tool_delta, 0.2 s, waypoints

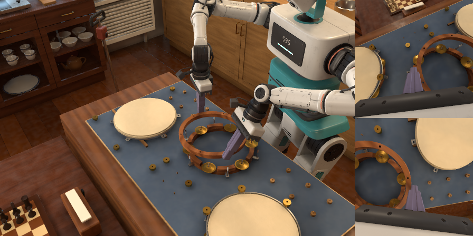R 52 864 1125, -1 100 1, -27 -1 96, 0. L 128 859 862, -46 88 -14, -28 0 96, 0. Base. Camera 953, -3 62 78, 100 5 0

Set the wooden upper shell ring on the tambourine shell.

R482474507502500498500 L477481497501499499501 B500500500
